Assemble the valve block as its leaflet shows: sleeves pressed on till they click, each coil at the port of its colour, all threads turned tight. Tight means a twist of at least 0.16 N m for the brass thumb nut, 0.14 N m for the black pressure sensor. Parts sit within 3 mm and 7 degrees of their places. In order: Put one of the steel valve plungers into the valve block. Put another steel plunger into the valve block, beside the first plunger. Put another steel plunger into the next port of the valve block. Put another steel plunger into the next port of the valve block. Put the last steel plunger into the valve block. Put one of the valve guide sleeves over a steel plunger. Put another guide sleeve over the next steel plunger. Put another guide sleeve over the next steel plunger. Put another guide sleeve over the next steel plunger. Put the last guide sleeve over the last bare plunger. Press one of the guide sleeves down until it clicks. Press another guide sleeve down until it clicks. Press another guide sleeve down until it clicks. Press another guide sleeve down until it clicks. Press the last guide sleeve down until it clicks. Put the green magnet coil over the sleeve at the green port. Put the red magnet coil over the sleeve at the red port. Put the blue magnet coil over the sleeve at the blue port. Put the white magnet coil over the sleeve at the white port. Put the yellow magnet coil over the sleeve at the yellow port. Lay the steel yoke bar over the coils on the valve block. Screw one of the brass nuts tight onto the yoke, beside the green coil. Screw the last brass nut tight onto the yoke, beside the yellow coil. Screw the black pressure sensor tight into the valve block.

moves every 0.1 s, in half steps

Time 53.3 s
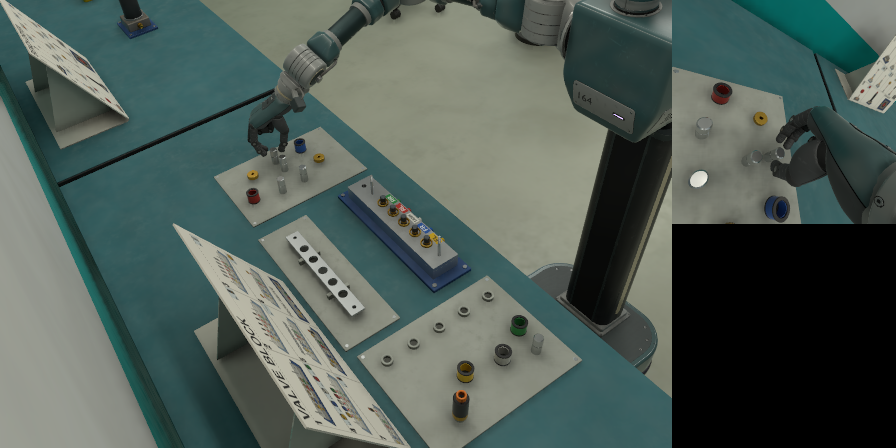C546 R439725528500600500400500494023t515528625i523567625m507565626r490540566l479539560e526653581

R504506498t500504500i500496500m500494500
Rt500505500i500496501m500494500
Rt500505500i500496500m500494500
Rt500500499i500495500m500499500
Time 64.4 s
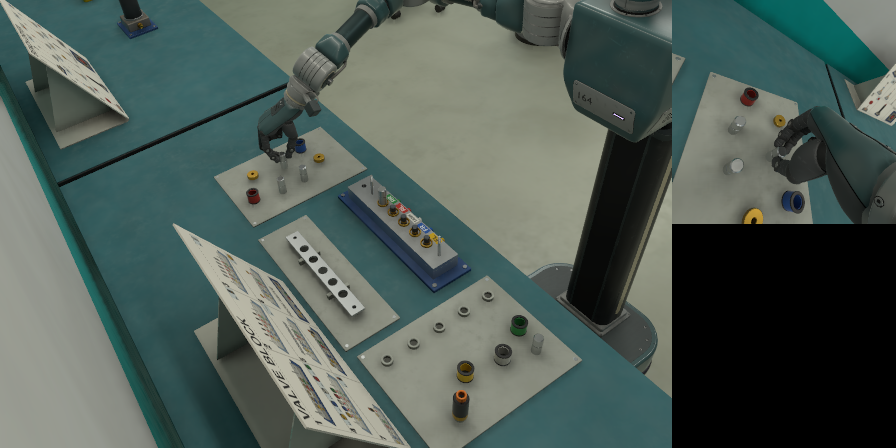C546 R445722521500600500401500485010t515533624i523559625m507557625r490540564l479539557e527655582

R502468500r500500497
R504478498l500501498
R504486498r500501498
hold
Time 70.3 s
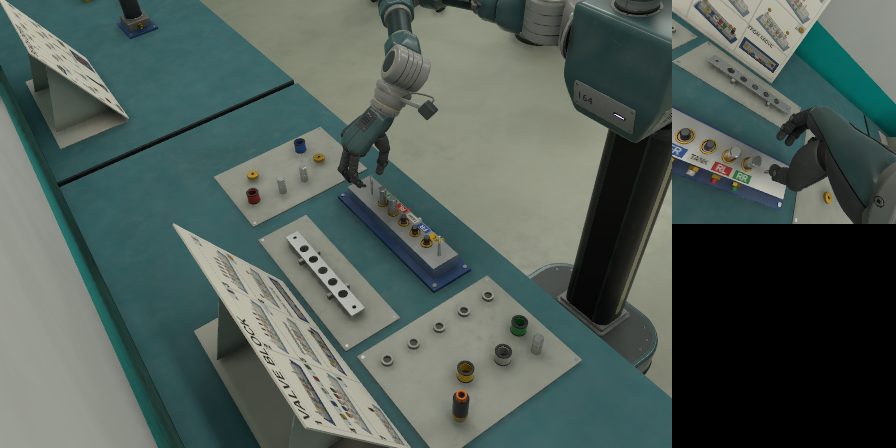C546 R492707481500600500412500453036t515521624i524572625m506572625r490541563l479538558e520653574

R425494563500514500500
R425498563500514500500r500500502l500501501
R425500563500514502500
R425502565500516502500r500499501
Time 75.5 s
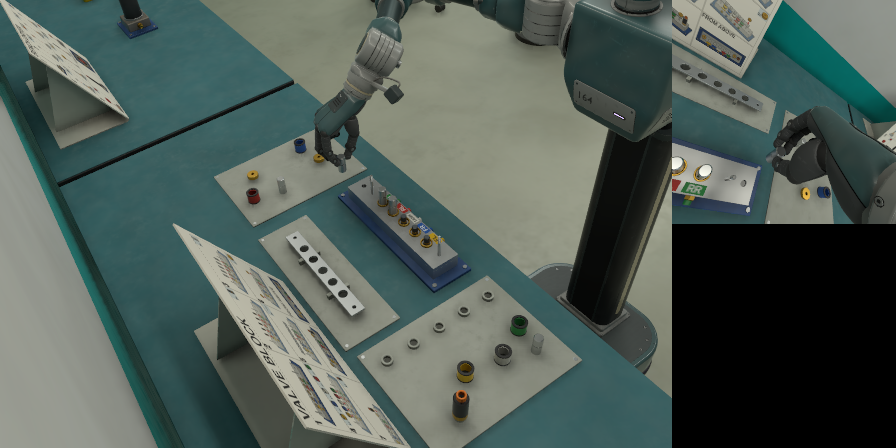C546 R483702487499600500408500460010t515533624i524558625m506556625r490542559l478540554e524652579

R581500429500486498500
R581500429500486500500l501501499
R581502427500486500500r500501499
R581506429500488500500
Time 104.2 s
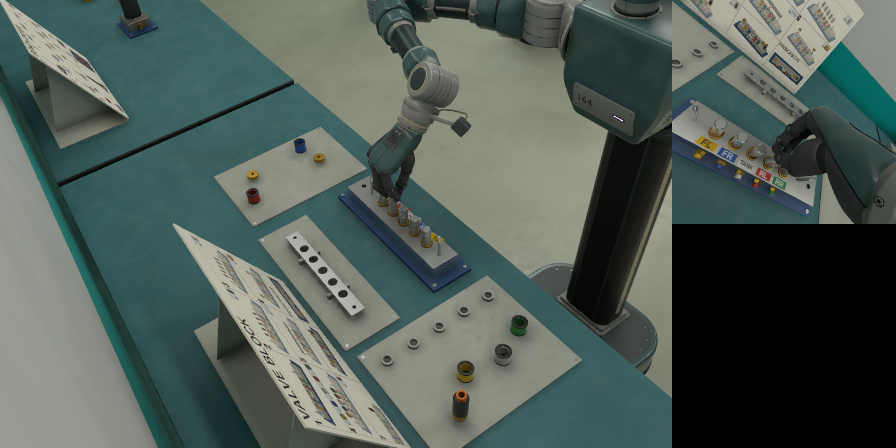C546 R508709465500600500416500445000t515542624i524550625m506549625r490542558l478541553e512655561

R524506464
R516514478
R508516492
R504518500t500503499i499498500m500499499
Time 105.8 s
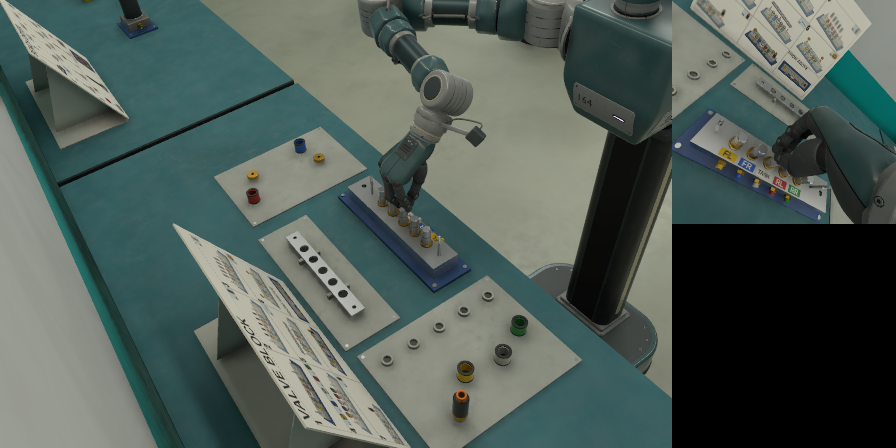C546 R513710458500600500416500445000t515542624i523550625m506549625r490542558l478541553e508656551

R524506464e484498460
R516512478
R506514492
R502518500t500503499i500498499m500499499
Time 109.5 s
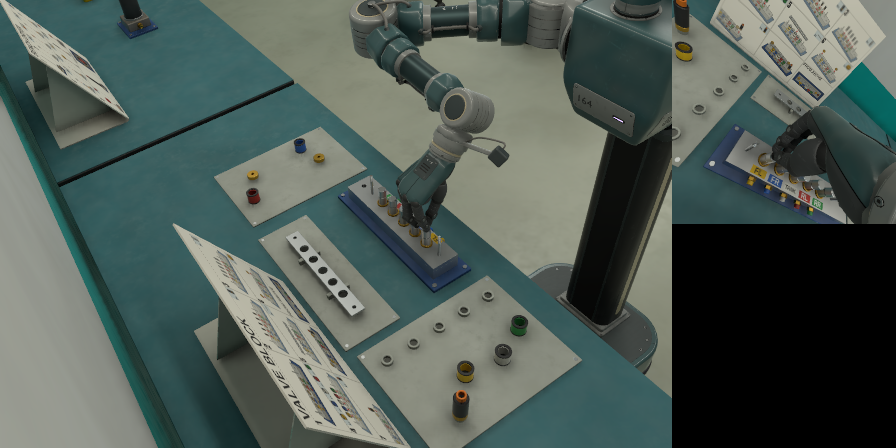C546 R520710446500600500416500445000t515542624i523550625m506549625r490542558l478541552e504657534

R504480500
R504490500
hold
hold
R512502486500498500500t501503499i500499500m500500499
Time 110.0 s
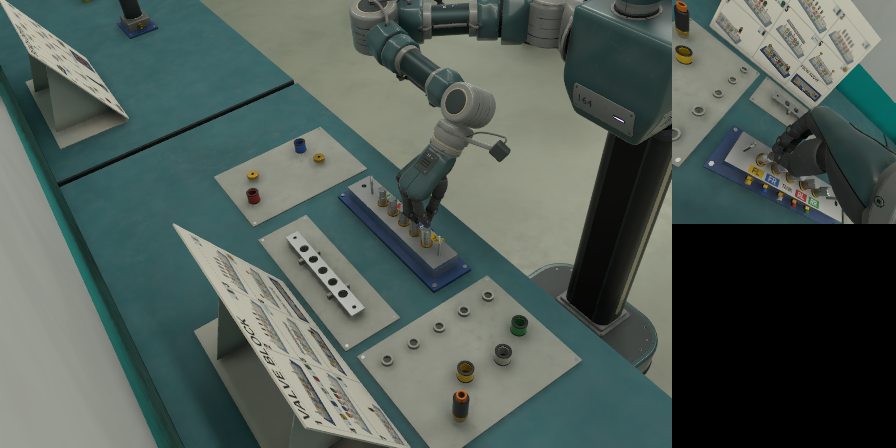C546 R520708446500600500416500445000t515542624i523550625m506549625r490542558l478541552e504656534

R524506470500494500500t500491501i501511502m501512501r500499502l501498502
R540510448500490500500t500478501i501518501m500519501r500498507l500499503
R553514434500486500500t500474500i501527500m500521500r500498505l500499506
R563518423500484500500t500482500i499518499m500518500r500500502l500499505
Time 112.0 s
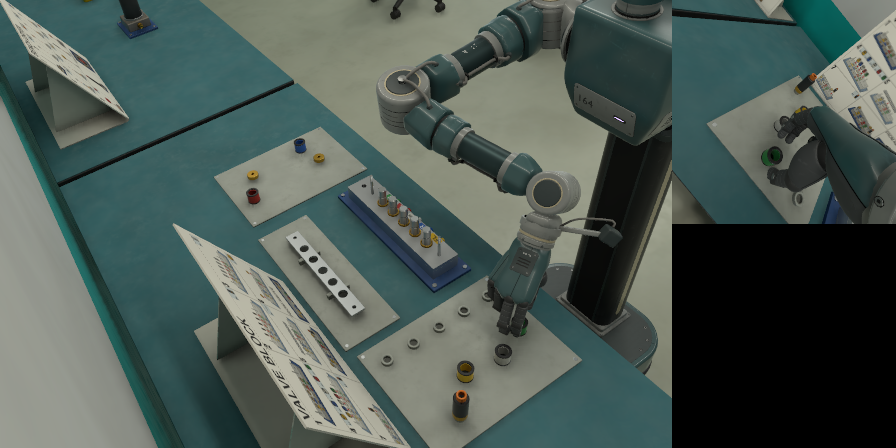C546 R555725400500600500440500420042t515518625i524575626m506575626r490540566l479539560e514666482

R502526502t500505500i500494500m500494500
R502522500t500505500i500494500m500494500
R502514500t500505500i500494500m500494500
R502506500t500505500i500494500m500494500
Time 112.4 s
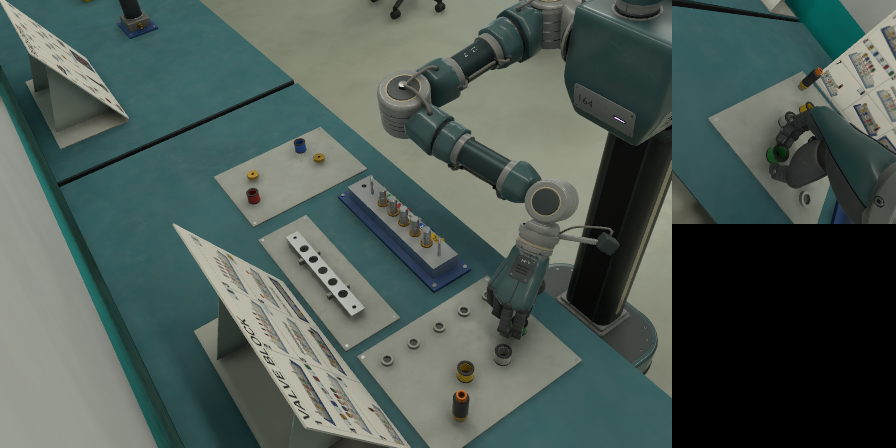C546 R555729400500600500440500420028t515524625i524567626m506567626r490540566l479539560e515669482

R502502500t500505500i500494500m500494500
Rt500506500i500494500m500494500
Rt500501500m500494500
Rt500504499i500497499m500498499
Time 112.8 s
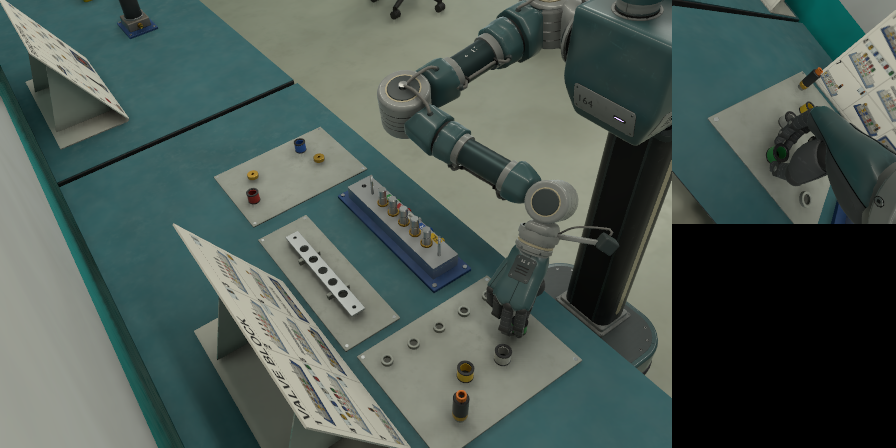C546 R555729400500600500440500420022t515526625i524563626m507562627r490540566l479539560e515669482

Rt500509497i499496498m500497497r500501498l500501498
Rt501514496i499495498m500496497r500500497l500500497
Rt501514496i499494498r500500497l501500497
R502498500t501512497m499494498r500500497l501500497
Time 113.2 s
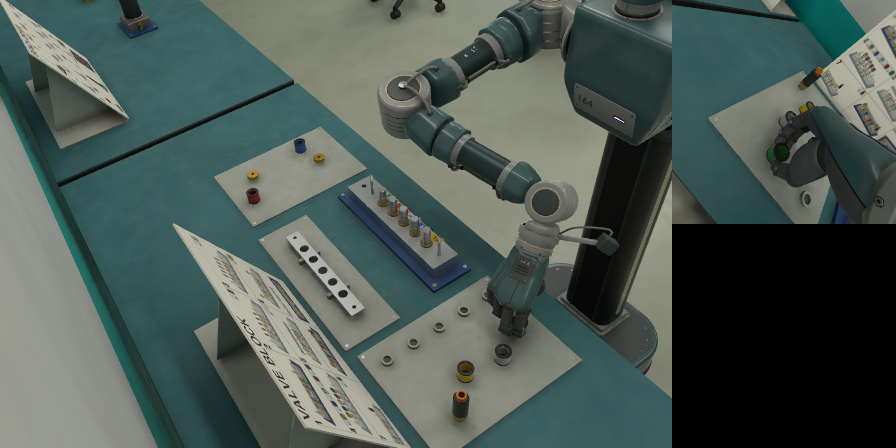C546 R555729400500600500440500420020t515528624i524563626m507563625r490540563l479539557e515669482

R502490500r500500497
R502480500i499493498r500500497l500500498
R502470500r500500497l500500498
R502466500
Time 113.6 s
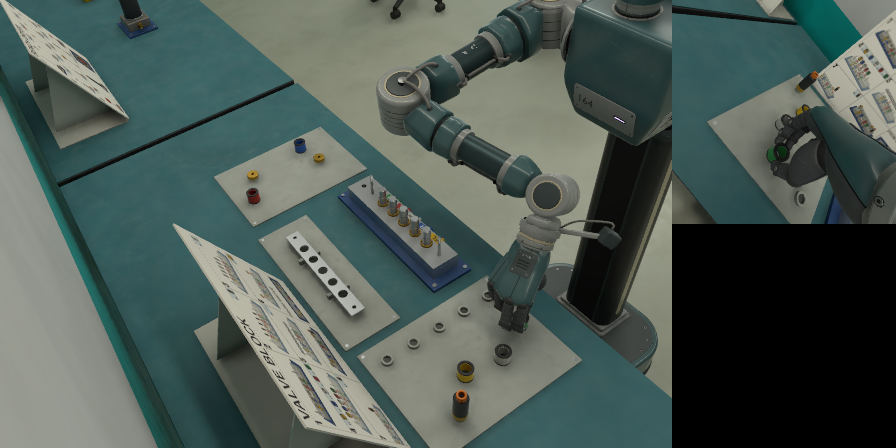C546 R555725400500600500440500420020t515528624i524563626m506562625r491540559l479539554e514667482

R502470500m500495498r500501497l500501498
R502478500
hold
R502496500r499501499l500501499
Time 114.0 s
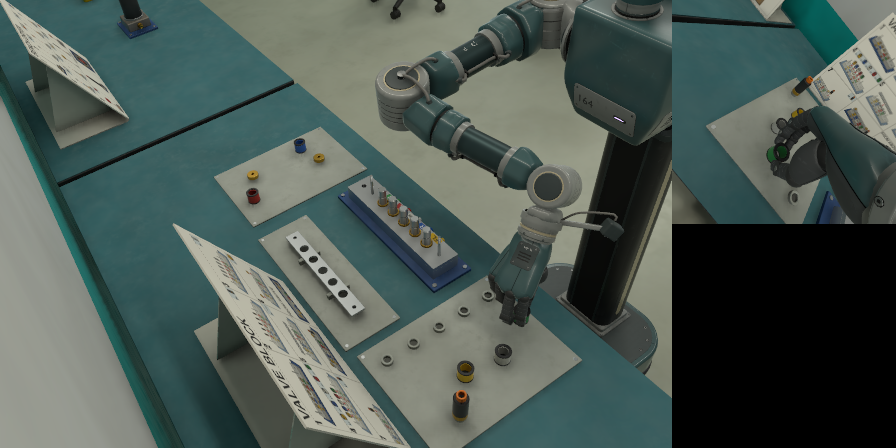C546 R555721400500600500440500420020t515528624i524563626m506562625r490541557l479541552e514664482

R502498500
hold
Rt502512497r500501499l500501499
hold
R502496500
R502480502
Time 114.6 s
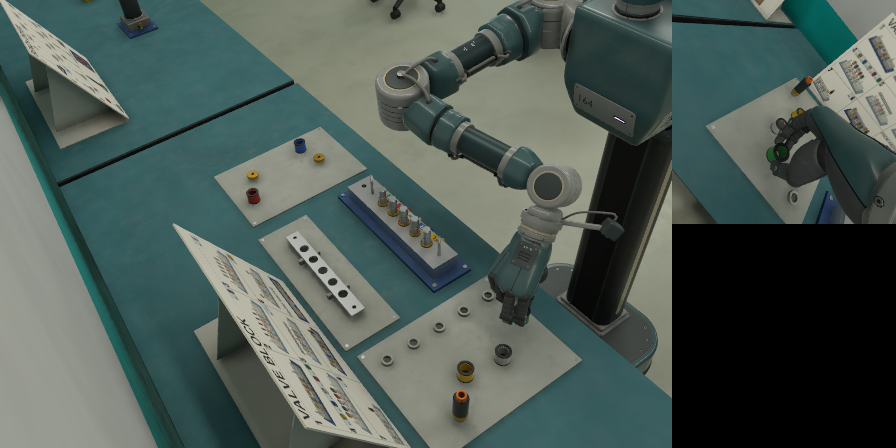C546 R555721400500600500440500420020t515528624i524563626m506562625r490542556l478542551e514664482

R498462506500502500500
R486444520500504500500
R474436540500504502500
R459440560500504502500
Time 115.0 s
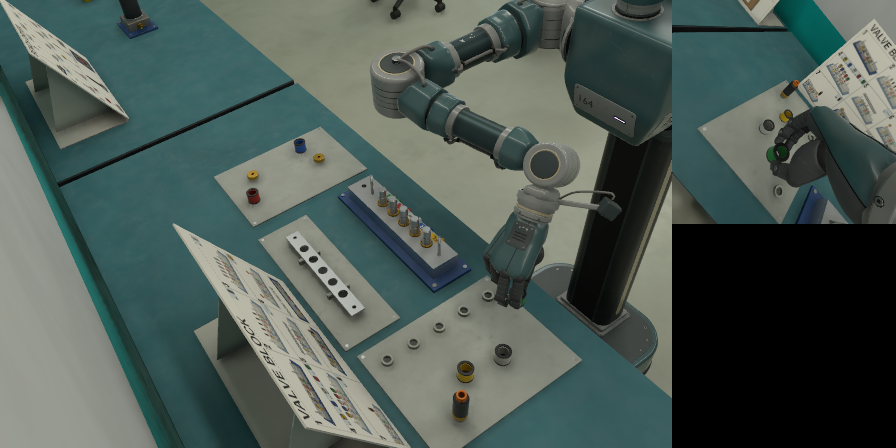C546 R552710404500600500438500421020t516528624i524563626m506562625r490542556l478542551e511658486

R449456574502506500500
R443474582
R441488585502504500500
R439494585500506500500
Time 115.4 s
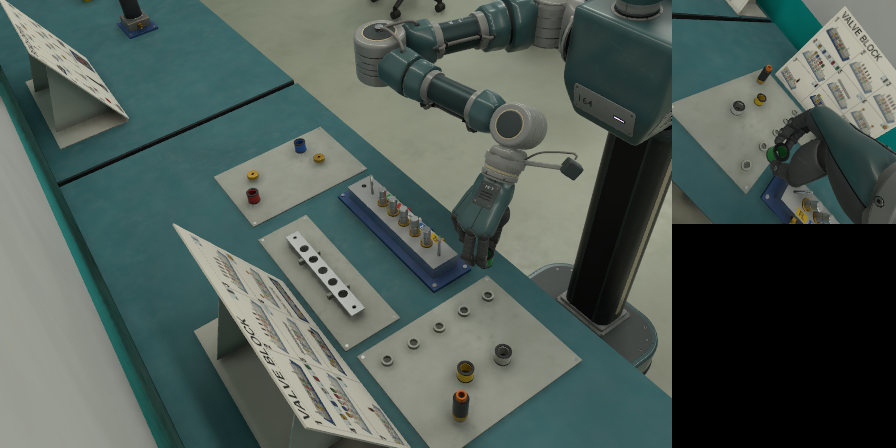C546 R540704421500600500436500423020t516528624i524563626m506562625r490542556l478542551e505653505

R439498585500506500500
R441500585500506500500
R441500585502504500500
R441500585502504502500
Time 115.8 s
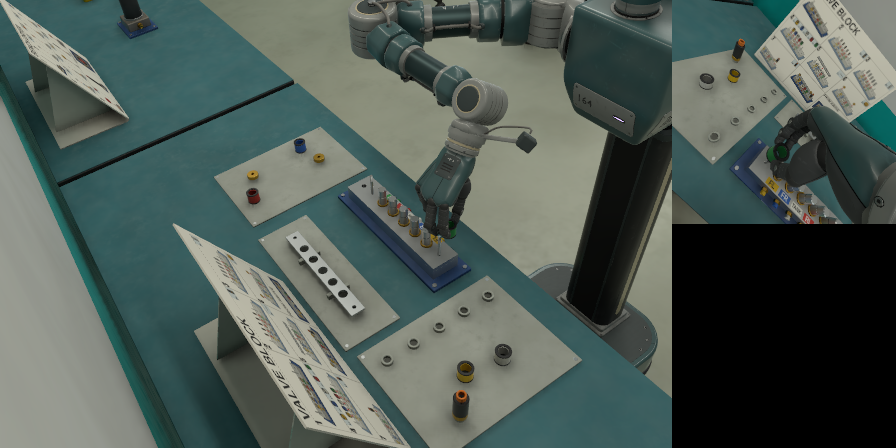C546 R527704439500600500433500426020t516528624i524563626m506562625r490542556l478542551e503653531

R441500585502506502500
R441500585500506500500
R439498583500506500500
R441500583
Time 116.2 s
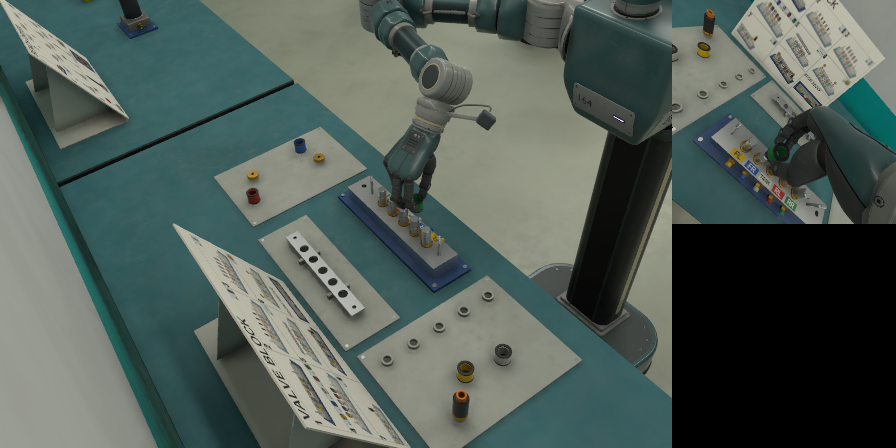C546 R514704457500600500430500429020t516528624i524563626m506562625r490542556l478542551e509654555

R443502582502504500500
R447502576500506500500
R455504564
R470510544
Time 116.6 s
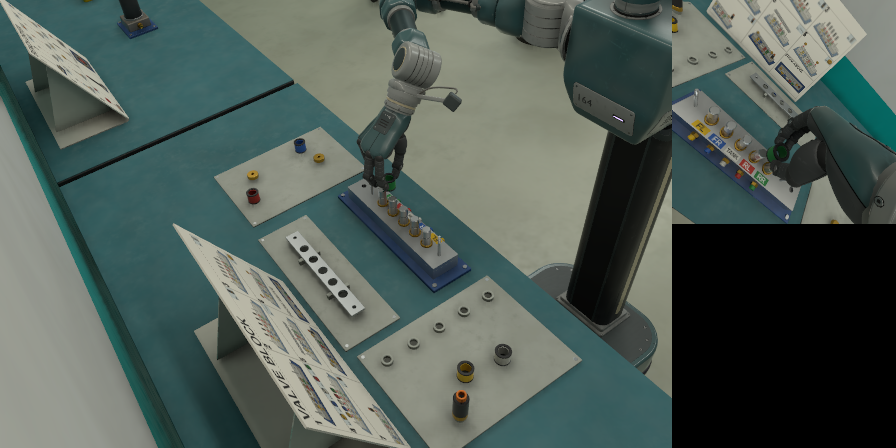C546 R503705473500600500428500431020t516528624i524563626m506562625r490542556l478542551e520654574

R484516526502502500500
R494514510
R500508502
hold
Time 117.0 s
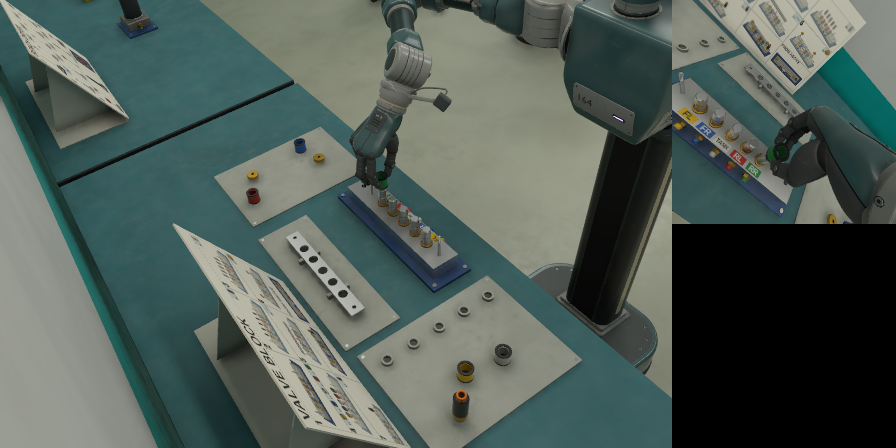C546 R500707477500600501427501431020t516528624i524563626m506562625r490542556l478542551e522655576

hold
hold
R504506500
R504512500
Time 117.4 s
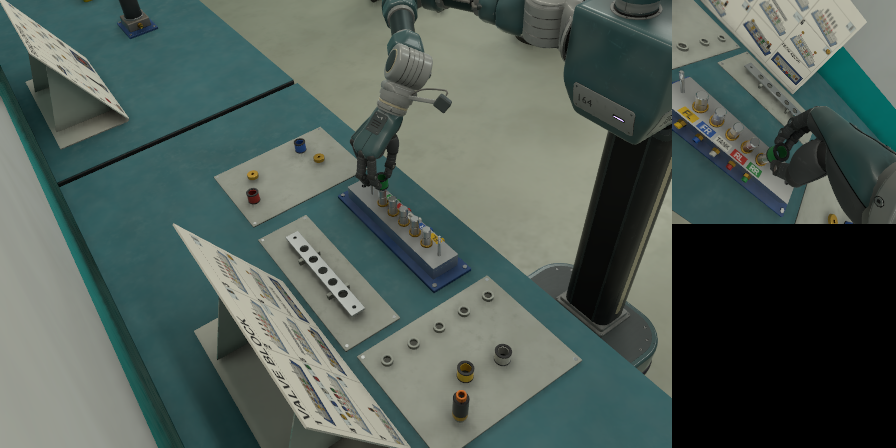C546 R500709477500600501427501432020t516528624i524563626m506562625r490542556l478542551e522655576

R504514500
R502512498t500512497i498492498m500496499r500501500
R502514498
R502520498
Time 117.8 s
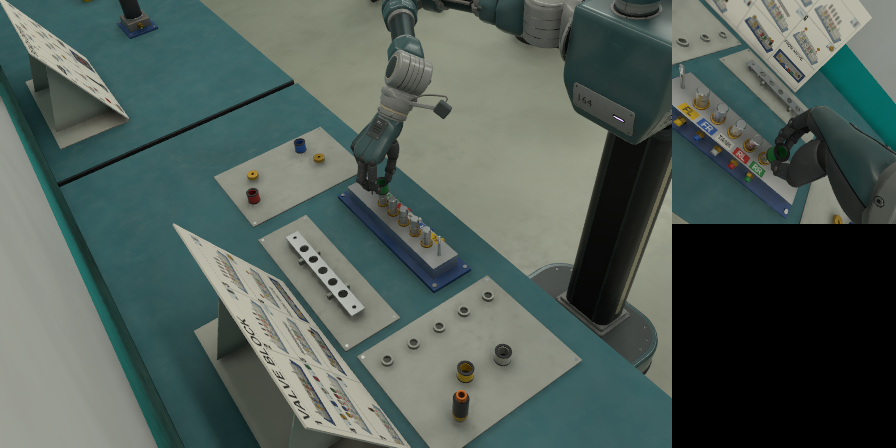C546 R500712477500600501427501431020t515528624i523563626m506563626r490543556l478542551e522656576

R502524500
R504528500
R504524500e502502504
R502520500e500498500
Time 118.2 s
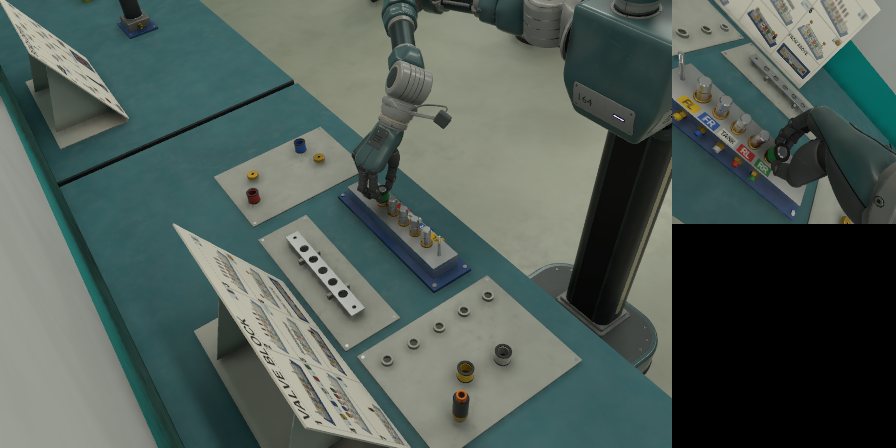C546 R500717477500600501427501431020t514528624i523563626m506563626r490543556l478542551e522657576

R502514500
R502510500
hold
hold
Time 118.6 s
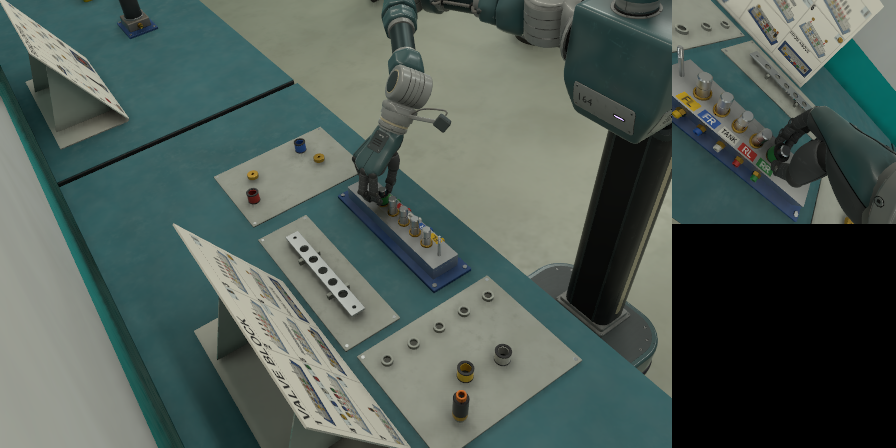C546 R500719477500600501427500431020t514528624i523563626m506562626r490543556l478542551e521657576

hold
Rt501506499i499496499m500497499
R504498500t500501500i500499500m500499500
Rt500499500i500501500m500501500
R502496498t500499500i500502500m500502500
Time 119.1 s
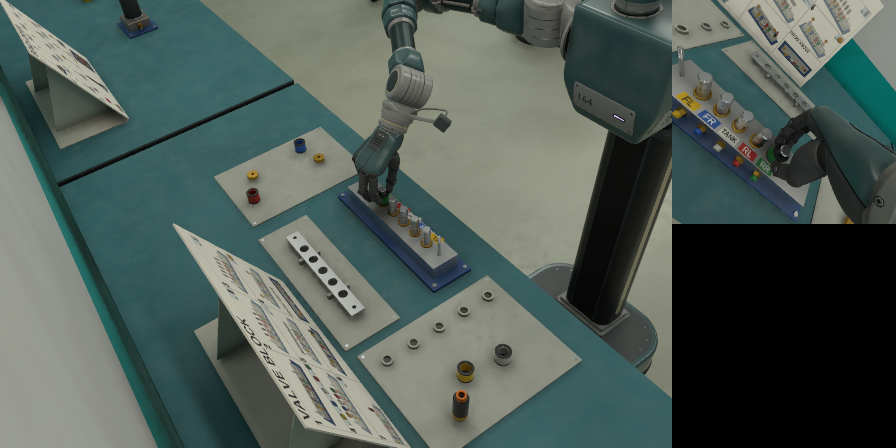C546 R500719477500600501427501432022t515526625i524564626m506563626r490543556l478542551e522657576

R502484498t500498500i500502500m500503500
R500468500t500497500i500503500m500503500
R486450504498504502500t500492500i500509500m500509500r500499504l500499503
R466442510498508500500t500489500i500512500m500513500
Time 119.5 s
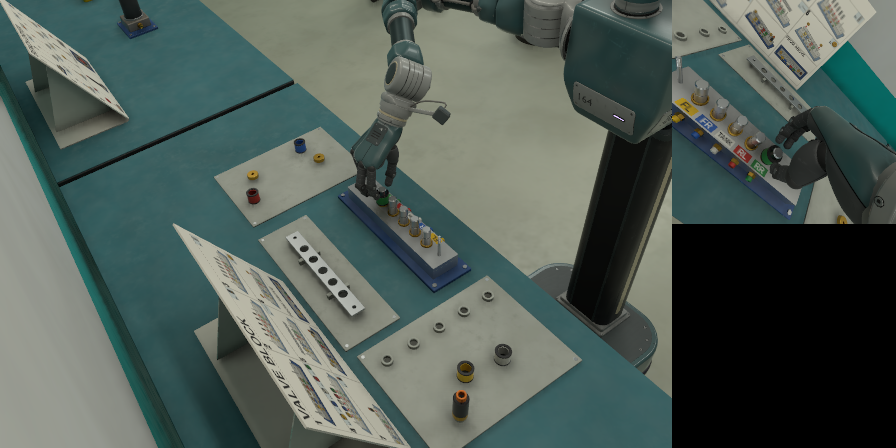C546 R499713477500600500426500432031t514522625i524569626m506568626r490543557l478542551e522656577

R436456517500514500500t500493499i500510499m500510499r500498506l501498506
R414476523500518500500t501497499r500499505l500499503
R402490525500518500500t501500500r500501503l500500503
R400496527500518500500r500500502l500500502
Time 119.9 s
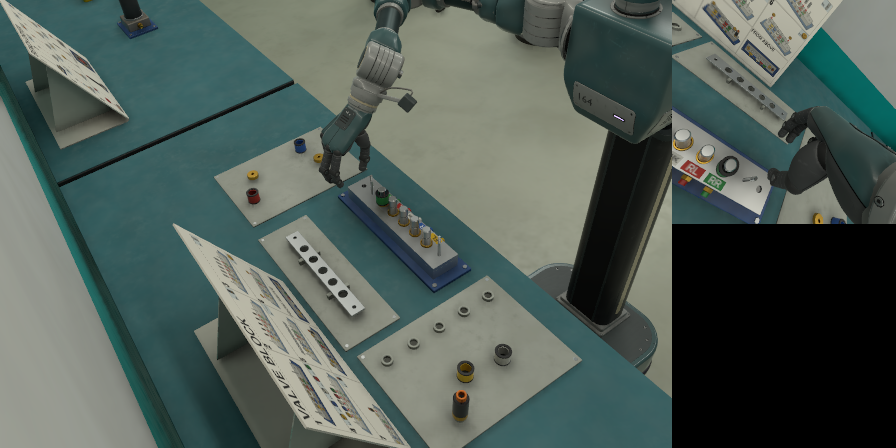C546 R482707482500600500419500441048t515515624i524579625m506578625r490541563l478540557e522654577

R402498527500520502500r500500502
R402500527500520502500r500499502
R402498525500520502500l501500501
R402500527500520500500e480496476
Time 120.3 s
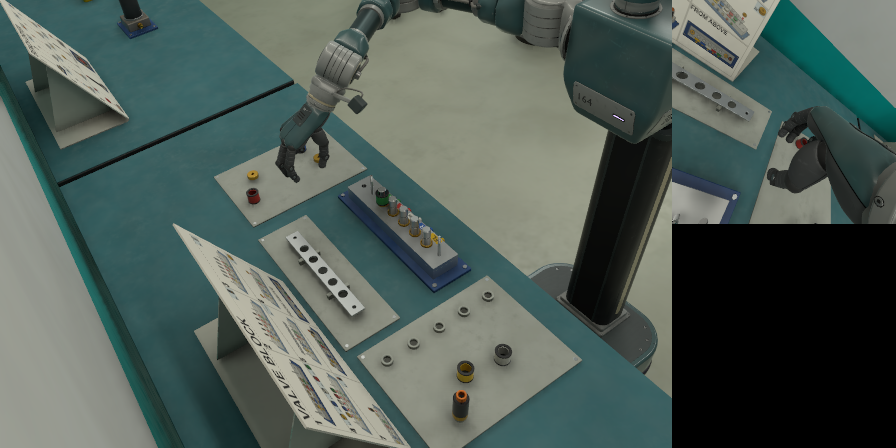C546 R461707488500600500412500453048t515516624i524579625m506578625r490541565l478540558e520655574

R402502525500518502500l500499501e478494470
R402508527502518502500l500499501
R408522525502520502500
R414536523500520502500
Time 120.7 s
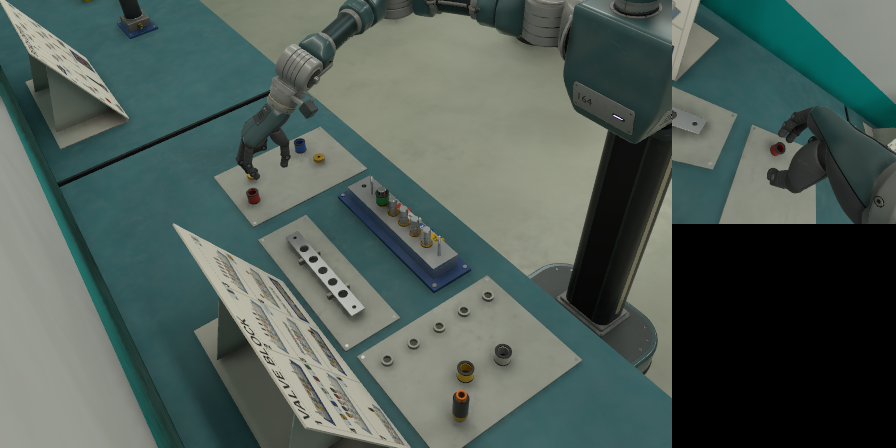C546 R440709493501600500406501466048t515516624i524579625m506578625r490541566l479539560e515654566

R434548517500518502500
R456556512500514502500
R480552506500510502500
R494540504500508502500
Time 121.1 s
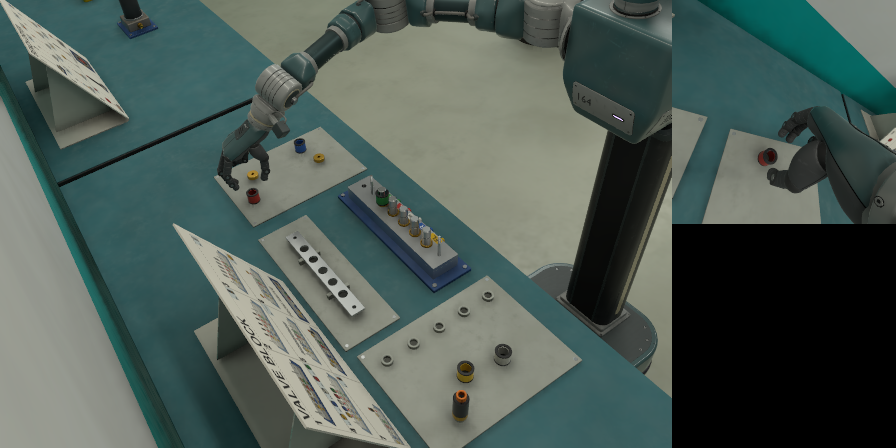C546 R429720496501600500403501475048t515516624i524579625m506578625r490541566l479539560e512658560

R500524500
R502512498
R504504498
hold
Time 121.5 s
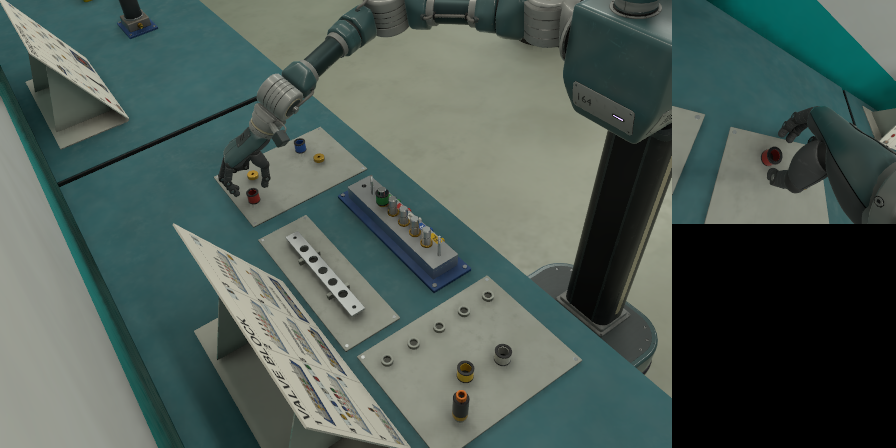C546 R429724496500600500403500477048t515516624i524579625m506578625r490541566l479539560e511659559

hold
hold
hold
R502508500t500503500i500498500m500498500
R502518500t500505500i500495500m500495500
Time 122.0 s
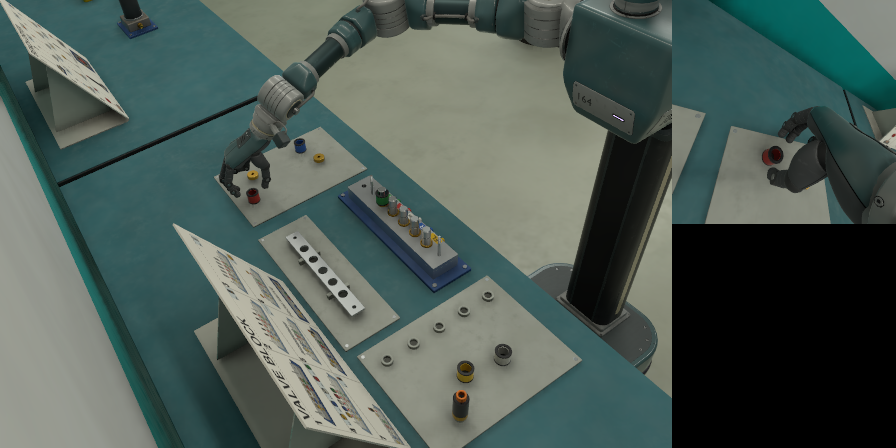C546 R429725496500600500403500477045t515517624i524578625m506577625r490541566l479539560e511660559

R502522500
R502518500t500504500i500496500m500495500
R502512500t500504500i500496500m500496500
Rt500504500i500496500m500496500
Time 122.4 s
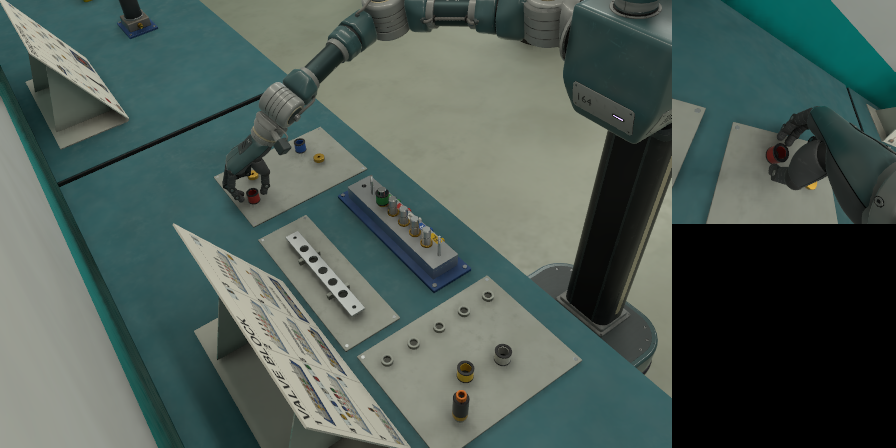C546 R428729496500600500403500477034t515522624i524572625m506571625r490541566l479539560e511661559

Rt500504500i500496500m500496500
Rt500504500i500496500m500496500
Rt500504500i500496500m500496500
Rt499504500i500496500m500496500
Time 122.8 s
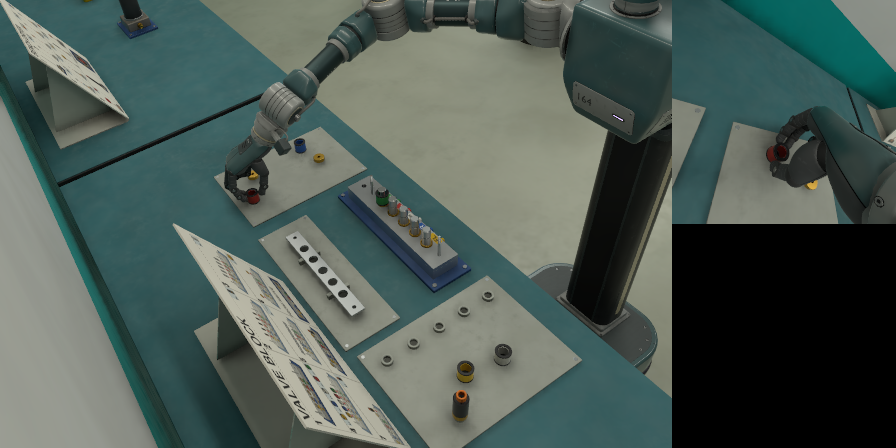C546 R428729496500600500403500477024t516527625i524567625m506566625r490541566l479539560e511661558

Rt499505500i500496500m500496500
Rt499500500i500496500m500495500
Rt500503499i500499500m500499500
Rt501508498i500498499m500498499r500500499l500500499
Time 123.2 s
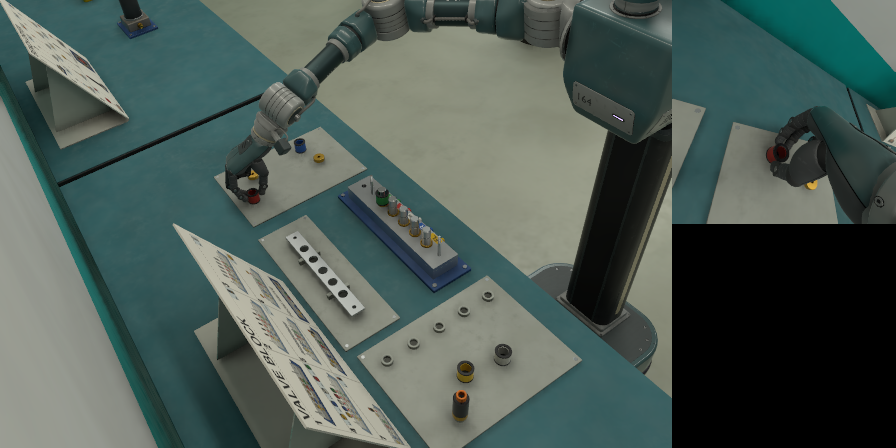C546 R428729496500600500403500477022t515527625i524565625m506564626r490541566l479539560e511661558

R504492500t502513497i499497499m500497498r500500497l501500497
R504482500i499496499m500496498
R502468500t501512497i499494499m500494498r500500497l501501497
R502462500i499493498r500500497l501500497
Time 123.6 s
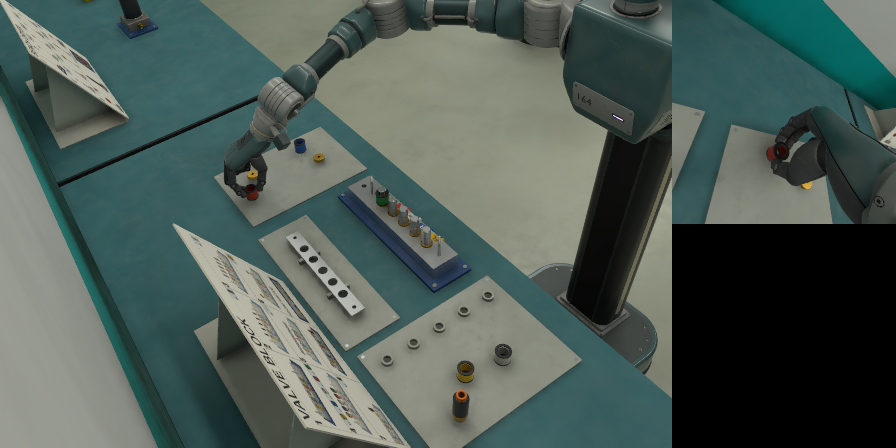C546 R428725496500600500403500477020t515530624i524565626m506564625r490541562l479539556e511660559

R502468500l500500498
R504478500r500500497l500500498
R504486498
R502492498r499501497l500501498
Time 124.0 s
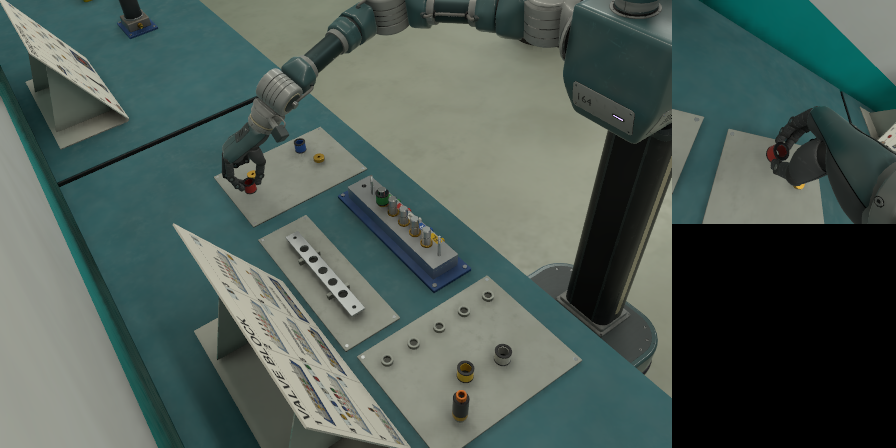C546 R428721496500600500403500477020t515529624i524565625m506563625r491540559l479540553e512659560

hold
hold
R504498500r500501498l500501499
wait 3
R516490494500498500500
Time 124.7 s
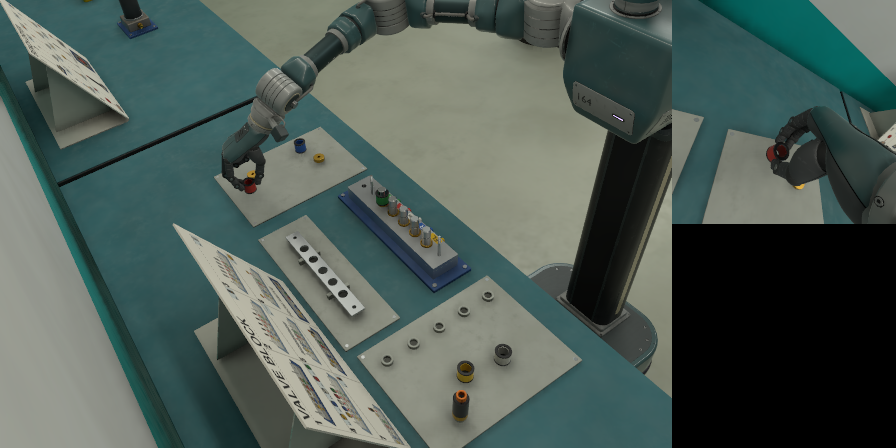C546 R429721496500600500403500477020t515529624i524565625m506563625r490542556l478541551e512659560

R532480490500496500500
R556474480500492500500
R578474473500490500500
R594476467500488500500
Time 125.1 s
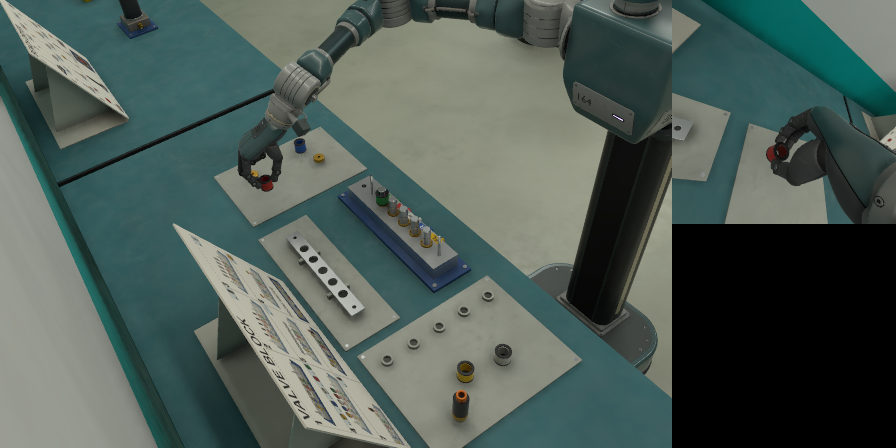C546 R441716492500600500404500472020t515529624i524565625m506563625r490542556l478541551e514657565

R602478465500486500500
R604480463500486500500
R604482463500486500500e512488520
R604484463502486498500
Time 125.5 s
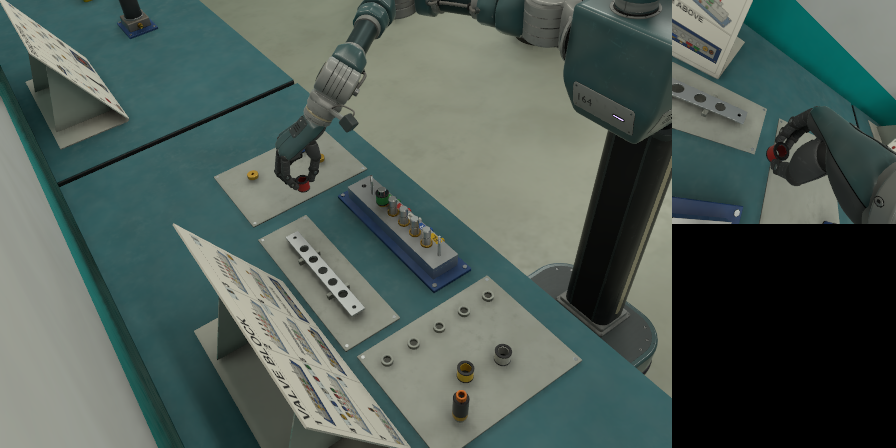C546 R462712485499600500407499462020t515529624i524565625m506563625r490542556l478541551e517656570

R606482463502486498500
R606482463500486498500
R604482463500488500500
R604484463500488500500
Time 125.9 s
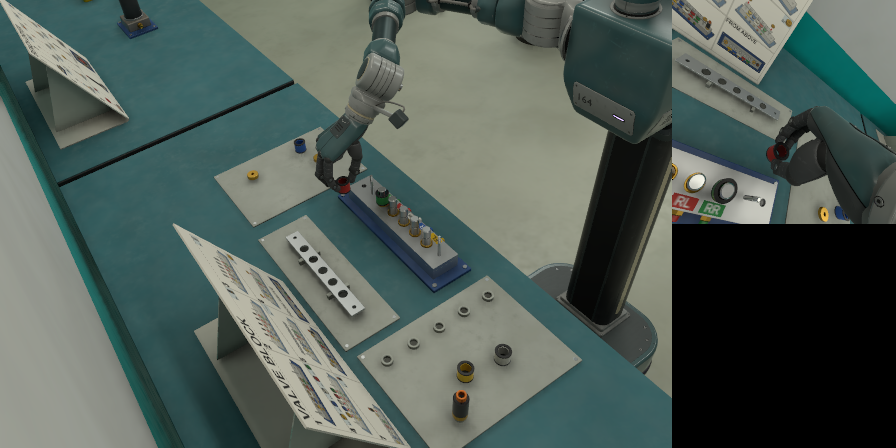C546 R484709477499600500411499454020t515529624i524565625m506563625r490542556l478541551e518655571

R604484463500486498500
R594486467500486498500
R582488471500490498500
R560494479500492500500
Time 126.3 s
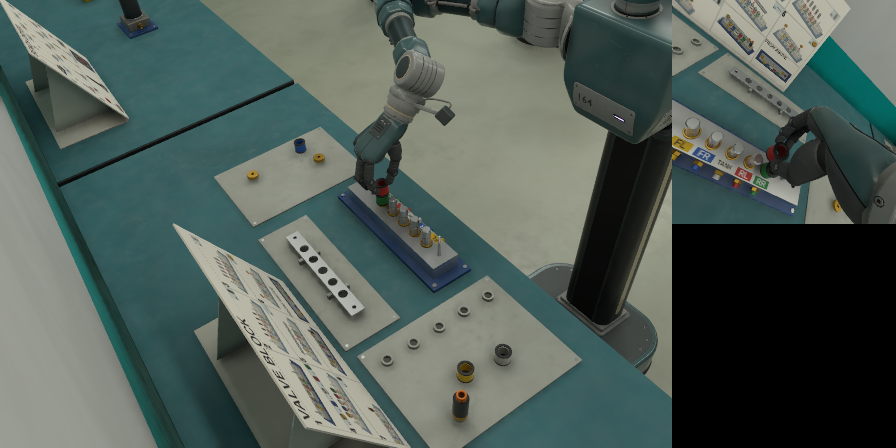C546 R502706471500600500415500447020t515529624i524565625m506563625r490542556l478541551e516655567

R538502486
R518506494
R508506498
R502504498
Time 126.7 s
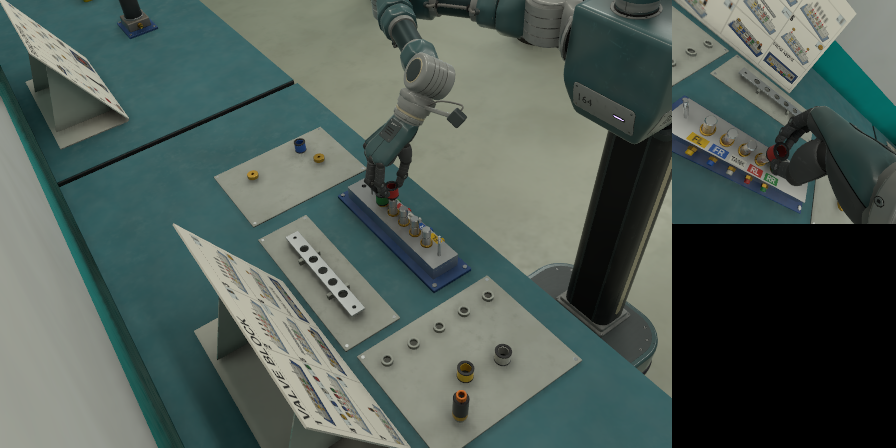C546 R505707470500600500416500446020t515529624i524565625m506563625r490542556l478541551e514655566

hold
hold
R504498500
R504500500
R504504500
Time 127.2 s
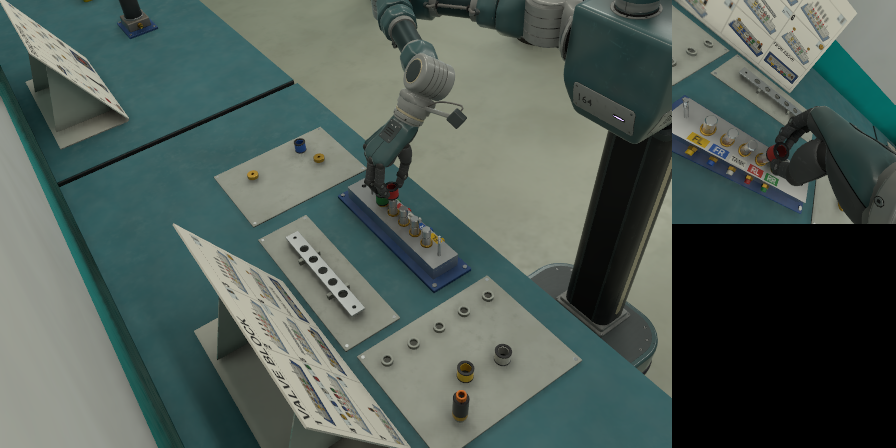C546 R505708469500600500416500445020t515529624i524565625m506563625r490542556l478541551e514655565

R504510500
R504512500
R504512500
R504514500
